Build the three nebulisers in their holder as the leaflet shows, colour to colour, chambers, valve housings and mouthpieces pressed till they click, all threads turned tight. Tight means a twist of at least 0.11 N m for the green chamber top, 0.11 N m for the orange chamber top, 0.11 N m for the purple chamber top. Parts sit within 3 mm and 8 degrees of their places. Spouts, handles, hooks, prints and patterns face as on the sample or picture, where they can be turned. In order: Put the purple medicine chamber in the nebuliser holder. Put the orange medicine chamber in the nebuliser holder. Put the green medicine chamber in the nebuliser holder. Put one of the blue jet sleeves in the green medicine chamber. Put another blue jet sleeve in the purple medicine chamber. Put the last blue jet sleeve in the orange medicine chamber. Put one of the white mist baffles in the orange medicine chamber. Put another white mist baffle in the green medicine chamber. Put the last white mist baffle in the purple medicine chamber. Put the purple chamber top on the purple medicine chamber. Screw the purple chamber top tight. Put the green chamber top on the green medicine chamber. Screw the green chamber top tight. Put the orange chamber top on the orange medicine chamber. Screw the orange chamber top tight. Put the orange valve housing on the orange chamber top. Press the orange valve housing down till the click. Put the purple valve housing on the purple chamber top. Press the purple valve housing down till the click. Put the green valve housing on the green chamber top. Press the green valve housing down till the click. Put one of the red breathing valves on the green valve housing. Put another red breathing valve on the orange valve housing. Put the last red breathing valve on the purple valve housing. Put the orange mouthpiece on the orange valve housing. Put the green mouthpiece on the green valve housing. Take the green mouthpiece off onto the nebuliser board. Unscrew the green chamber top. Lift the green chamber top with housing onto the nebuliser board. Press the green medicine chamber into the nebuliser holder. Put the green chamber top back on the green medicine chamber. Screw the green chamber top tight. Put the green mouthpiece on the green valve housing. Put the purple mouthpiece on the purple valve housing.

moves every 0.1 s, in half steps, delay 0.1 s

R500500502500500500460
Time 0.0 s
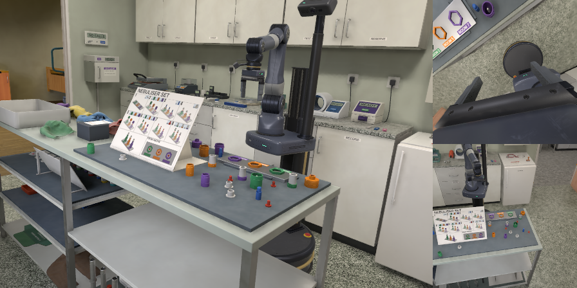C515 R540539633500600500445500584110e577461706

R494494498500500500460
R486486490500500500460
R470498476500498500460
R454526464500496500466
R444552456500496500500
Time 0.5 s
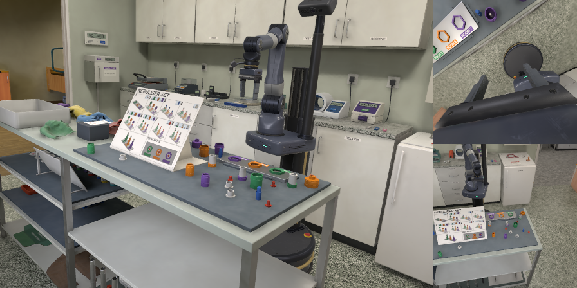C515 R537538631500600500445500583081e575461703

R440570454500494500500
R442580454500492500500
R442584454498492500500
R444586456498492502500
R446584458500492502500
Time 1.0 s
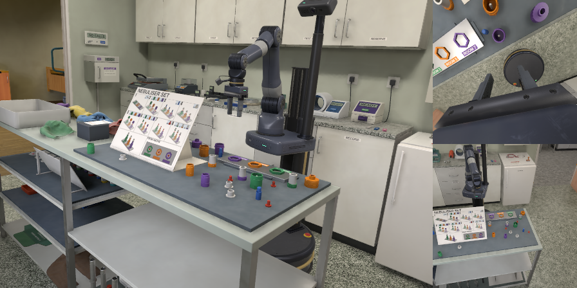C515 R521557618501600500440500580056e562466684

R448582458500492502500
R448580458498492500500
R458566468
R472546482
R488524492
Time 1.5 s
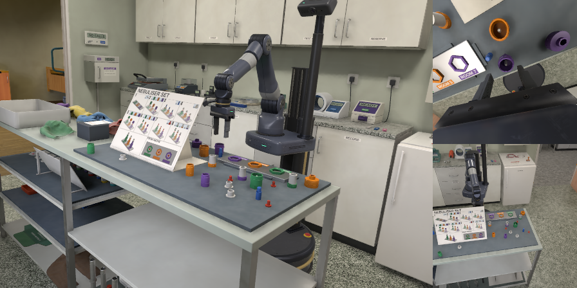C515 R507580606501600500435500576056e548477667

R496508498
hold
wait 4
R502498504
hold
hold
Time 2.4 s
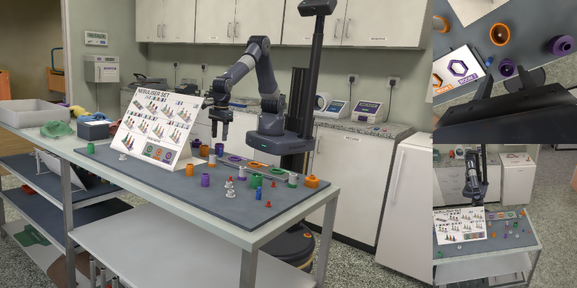C515 R506582605500600500435500576056e547479665

hold
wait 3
R502510508
R504522514
R504530512
R502530508
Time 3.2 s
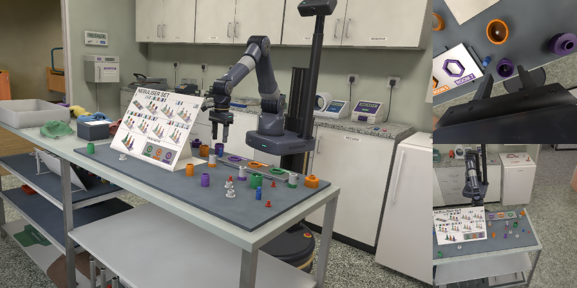C515 R506585607500600500435500576056e546480665

R502524506
R500514504500500502500
R500506502
hold
hold
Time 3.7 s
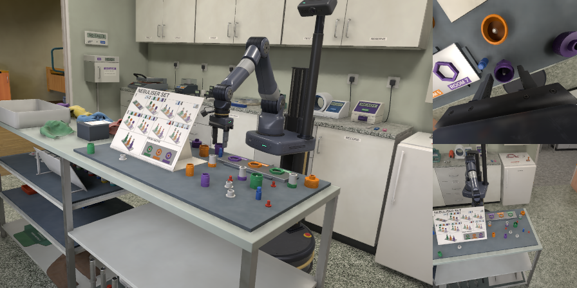C515 R506590607500600500435500576056e545481663

R500498502500500500472
hold
hold
hold
hold
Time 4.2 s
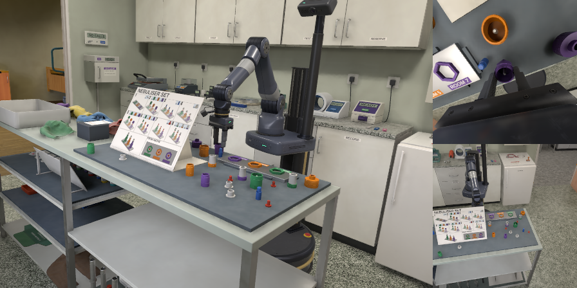C515 R506590607500600500435500576039e545481663

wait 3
R502486502
R502472504
R506462512
R512458520
R522446528
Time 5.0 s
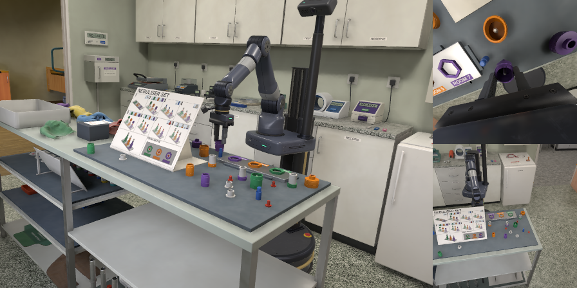C515 R507585608500600500435500576039e547479665

R526436534
R522444530
R516462522
R508482512
hold
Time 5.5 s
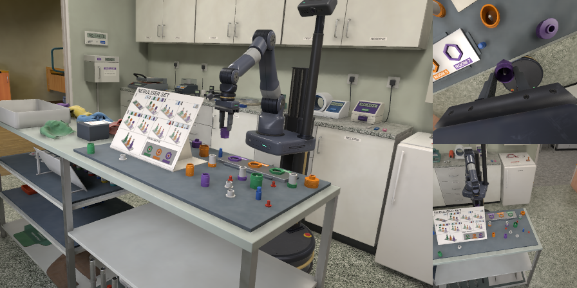C515 R512572615499600500435500576039e554471675

hold
hold
hold
B503501503
B513504511
B528509523
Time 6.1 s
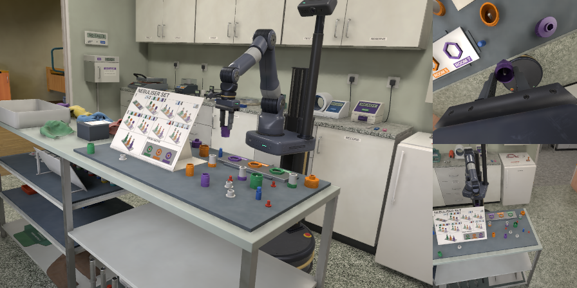C515 R512571615500600500435500576039e554471675

B541514534
B550518543
B553520546
B554520547
B551519544
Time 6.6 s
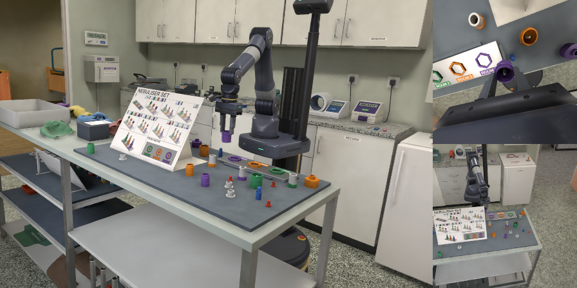C515 R513572591500600500426500568039e547471652

B542515537
B531511527
R502496506498500500500 B518506516
hold
R500496506
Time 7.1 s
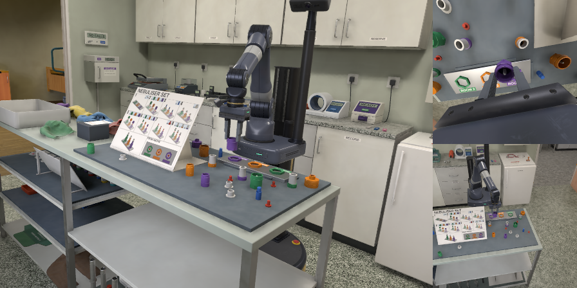C515 R517572560500600500418500557039e543471629

hold
hold
hold
hold
hold
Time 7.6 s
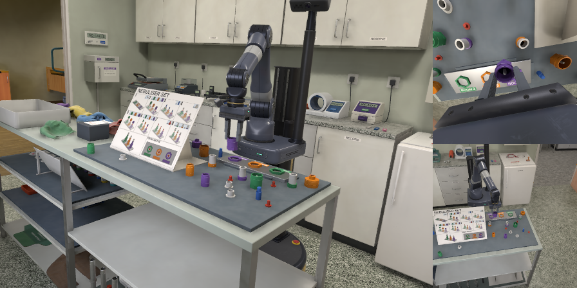C515 R517571560500600500418500557039e543471629

R502486508
R504476516
R508488532500496500500
R512514548502494500500
R516540558502492500500
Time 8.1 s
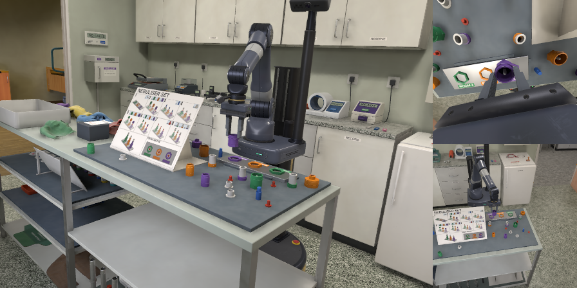C515 R519570565500600500417500555039e544469633

R516552558500492498500
R510548542500494498500
R506536524
R502520510
hold
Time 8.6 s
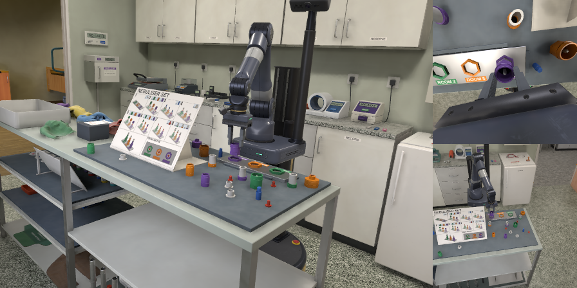C515 R522581576500600501414500551039e545468635

hold
hold
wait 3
R502510504500500502500
R502520506
R502522506500498500500
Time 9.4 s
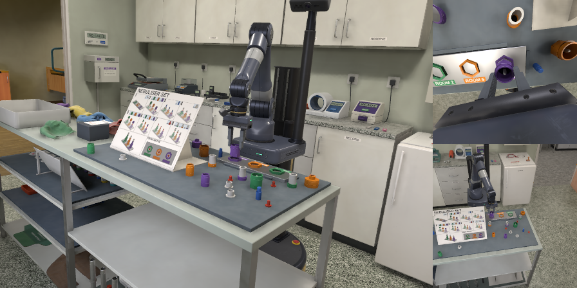C515 R522583576500600501414499551039e545468635

R500520504500496500500
R500520502
R500522502500498500500
R500526502
R500534502
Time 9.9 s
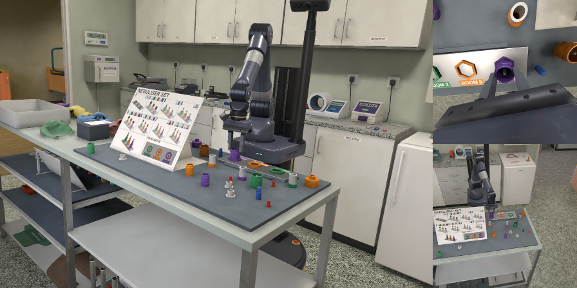C515 R522587576499600500413499549039e544469632

R500534502
hold
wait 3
R500522502
R500512502
R500504502500500500500
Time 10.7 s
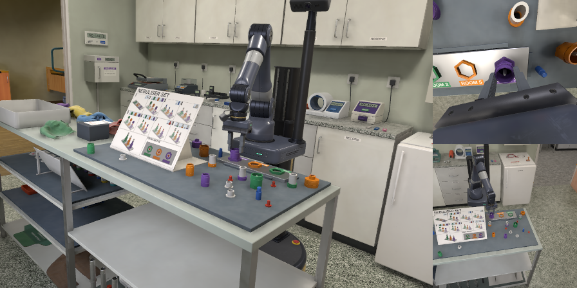C515 R522587576500600500413500549039e543470632

R500498502
R500496502
hold
hold
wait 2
R500496502500500500510
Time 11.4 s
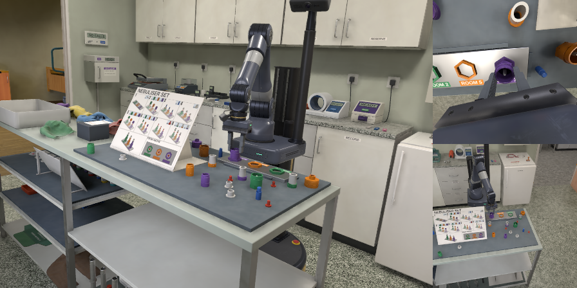C515 R522587576500600500413500549039e544469632

hold
hold
hold
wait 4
R500502502
hold
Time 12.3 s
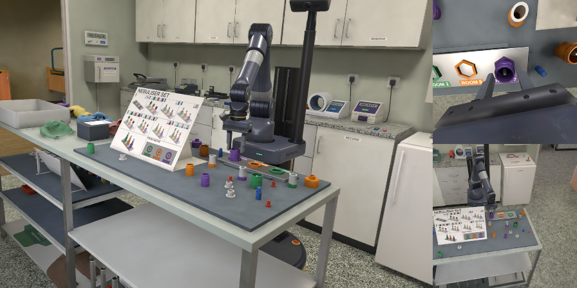C515 R522587576500600500413500549049e544469633

hold
hold
R498484502
R494468504500500500507
R480462514
R462466524500502500500
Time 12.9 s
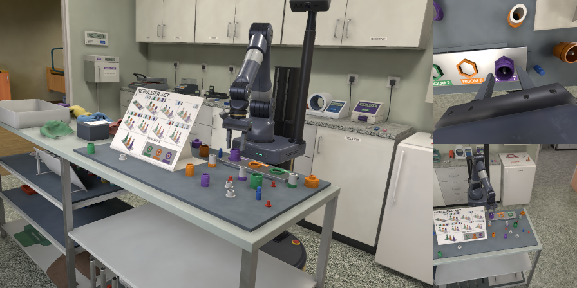C515 R521584576500600500413500549055e544468634

R440476538500504500500
R422486548500506500500
R418496552500508500500
R418502552500508500500
R424508548500506500500
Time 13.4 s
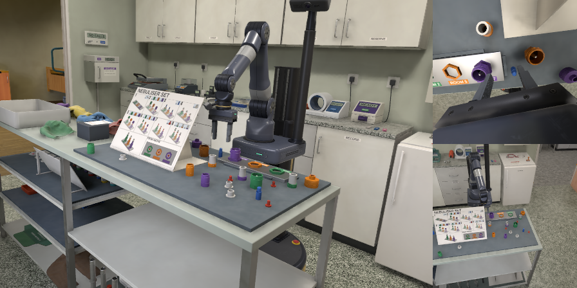C515 R505578586500600499415500553056e540466642

R432514544500504500500
R454520530
R474522516500502502500
R490514506
hold
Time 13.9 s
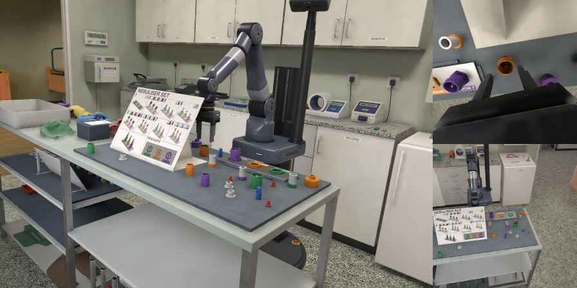C515 R490583596501600499417501556056e533468642

hold
hold
hold
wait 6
R500510500
R500522498
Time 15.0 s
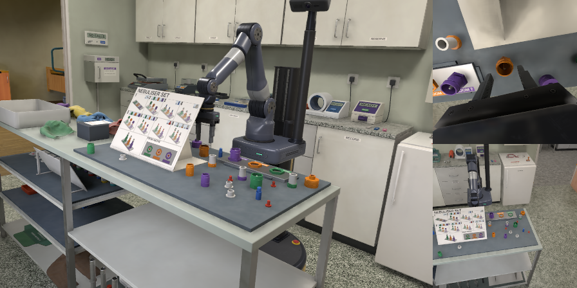C515 R489583596500600499417500556056e532468642

R500528498
R500526500
R500520502
R500512502
R500506502
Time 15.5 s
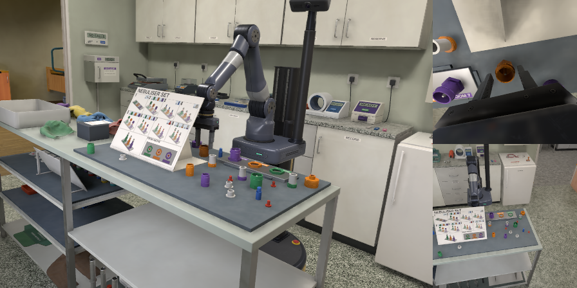C515 R489590595500600499417500556056e529470639

hold
hold
R502498502502500500472
hold
hold
hold
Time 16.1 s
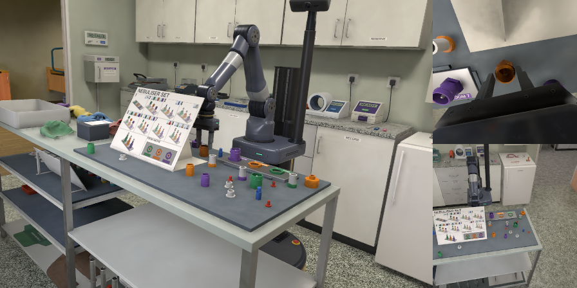C515 R489590595500600500417500556048e529471638

hold
hold
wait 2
R500482502
R500460500
R510436494
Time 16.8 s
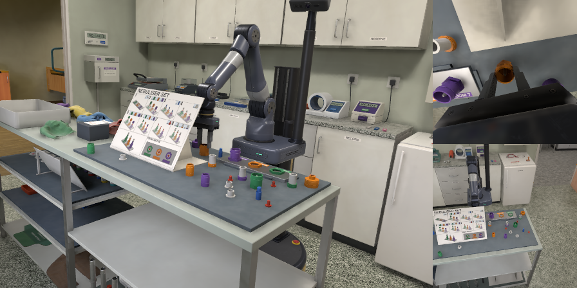C515 R489588595500600500417500556039e530470639

R522420484
R544422470500502500500
R562434458
R574452450500502498500
R580466444500502498500
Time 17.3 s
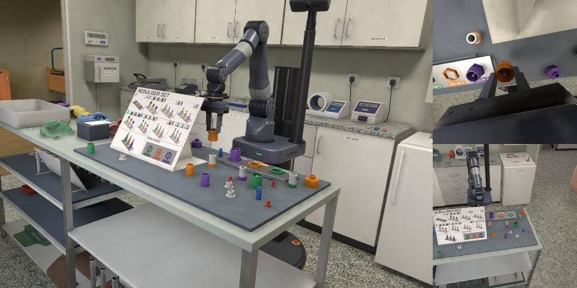C515 R500569588500600500418500557039e540465645

R582478442500502500500
R584488441500502500500
R584496441498502498500
R584506441498504498500
R582518442
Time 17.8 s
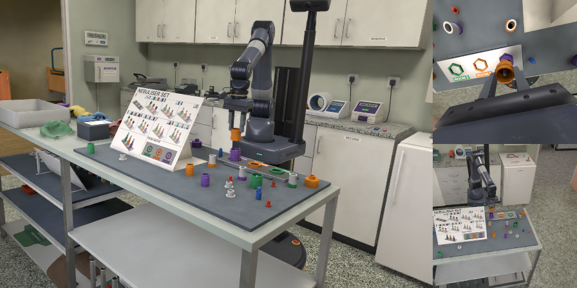C515 R523565572500600500419500559039e547465641

R578534446500502500500
R562552456
R544566470
R522560484
R508542496
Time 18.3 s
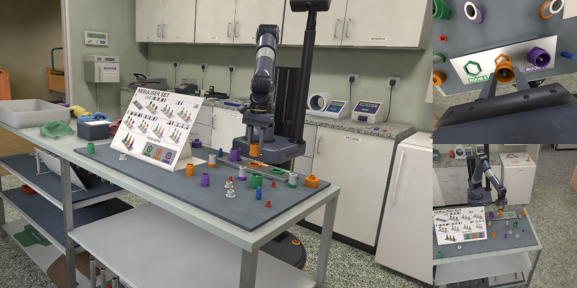C515 R539576560500600501420499560039e551470628

R502520502
R500504502500502500500
R498498502
hold
hold
hold
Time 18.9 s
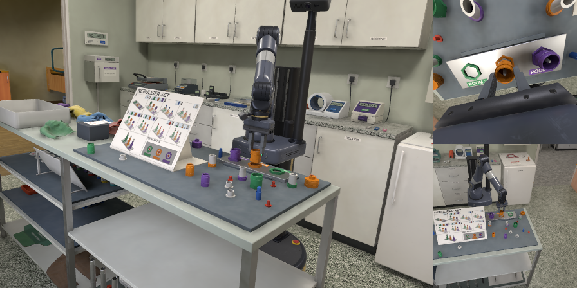C515 R541582559500600501421499561039e551472625

hold
R498498504
hold
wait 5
R500508502
R500518504
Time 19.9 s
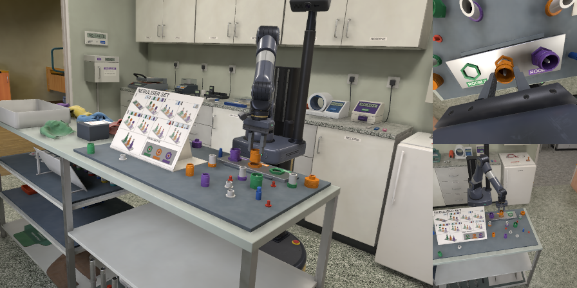C515 R540582559500600501421499561039e551472625

R500520504498496500500
R500518502
R500520502
R500520502500498500500
R500526502
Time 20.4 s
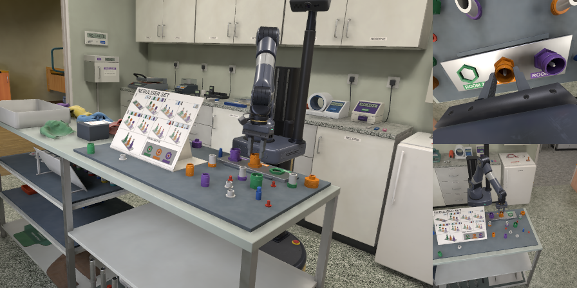C515 R541587559500600500419500559039e550473623

R500534502
hold
R500532504
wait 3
R500522502
R500514502
R500504502
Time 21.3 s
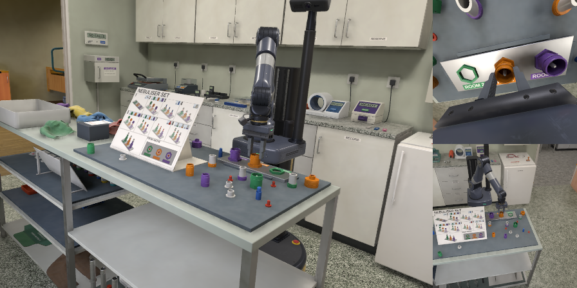C515 R541587559500600499419500558039e550473622

R500498502
R500496502
R500496502500500500500
hold
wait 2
R500496502500500500510
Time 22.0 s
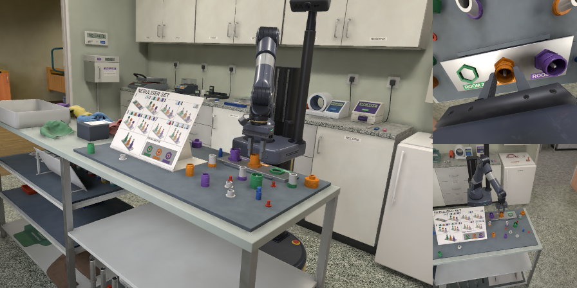C515 R541587559500600499419500558039e550473623

hold
hold
hold
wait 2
R498484502
R498468498500500500507
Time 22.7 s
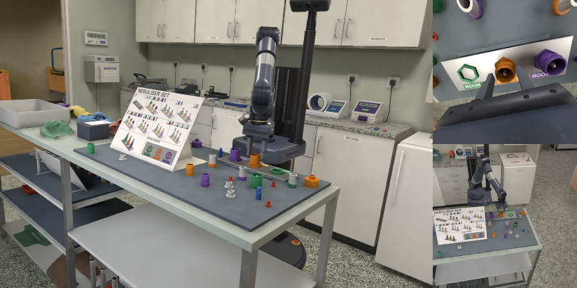C515 R541587559500600499419500558049e551473623

R496464480
R496468458
R494478434
R491486414500498500500
R489492404
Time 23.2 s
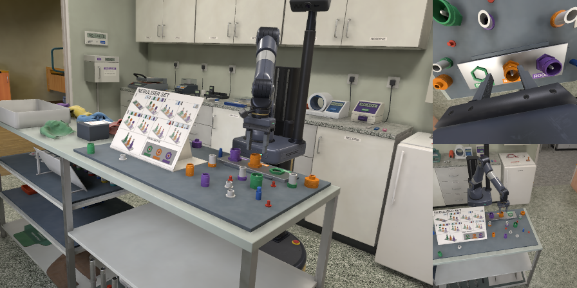C515 R540579551500600499419500558056e550474621

R489496402500498498500
R489502404500498498500
R489504408
R491508412498498500500
R492512422
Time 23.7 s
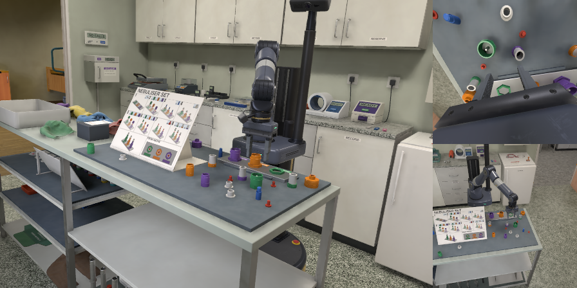C515 R537578524501600501418500557056e548490602

R494518446
R498518474
R500510490
hold
hold
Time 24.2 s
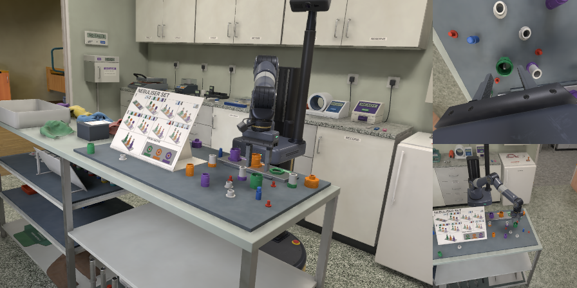C515 R536583511501600500417501556056e547503592

hold
hold
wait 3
R500510504
R500522504
R500526504
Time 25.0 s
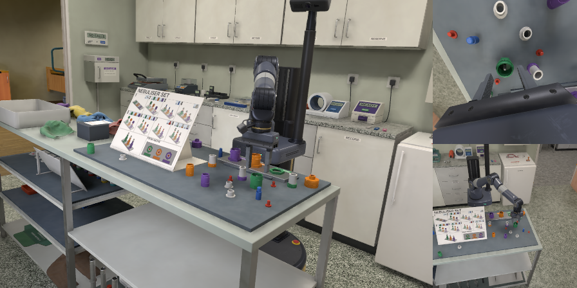C515 R536584511501600500417501556056e547503592

R500524504500498500500
R500518502
R500512502
hold
hold
